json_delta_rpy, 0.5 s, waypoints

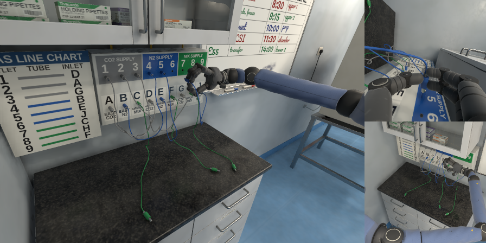R 909 -277 413, 23 97 -2, -14 5 99, 5, tips 0 -15 158, 15 11 160, -15 14 160. Base. Camera 367 320 644, 60 -64 -47, -70 -71 7

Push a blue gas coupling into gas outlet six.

{"arm": {"position": {"x": 72.1, "y": -3.8, "z": 16.0}, "rotation": {"roll": 2.0, "pitch": 1.4, "yaw": -0.9}, "grip": 0.00, "thumb": {"thumb_x": 0.0, "thumb_y": 17.7, "thumb_z": -11.1}, "index": {"index_x": 0.0, "index_y": -15.5, "index_z": -8.8}, "middle": {"middle_x": 0.0, "middle_y": -15.6, "middle_z": -8.3}}}
